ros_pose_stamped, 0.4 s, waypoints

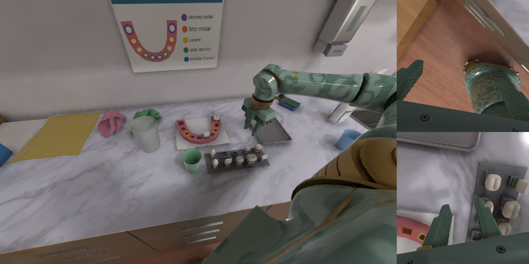R 361 -476 98, 1 0 -100, -99 17 -2, 35. L 406 336 56, 0 0 -100, 0 -100 0, 110. Base. Head -38 45. Camera 159 -50 507, 56 -43 -71, -61 -79 0
right_pose: {position: {x: 0.3612, y: -0.4760, z: 0.0977}, orientation: {x: -0.645, y: 0.765, z: -0.006, w: 0.004}}
right_gripper: {position: 0.0345}
left_pose: {position: {x: 0.4061, y: 0.3358, z: 0.0560}, orientation: {x: 1.000, y: 0.001, z: 0.000, w: 0.000}}
left_gripper: {position: 0.1100}
base: {forward: 0.0000, left: 0.0000, turn_left: 0.000}
head: {pan: -0.662, tilt: 0.787}

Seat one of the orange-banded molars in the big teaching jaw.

right_pose: {position: {x: 0.3135, y: -0.4788, z: 0.0943}, orientation: {x: -0.526, y: 0.851, z: -0.004, w: 0.002}}
left_pose: {position: {x: 0.4062, y: 0.3358, z: 0.0560}, orientation: {x: 1.000, y: 0.001, z: 0.000, w: 0.000}}
head: {pan: -0.660, tilt: 0.788}
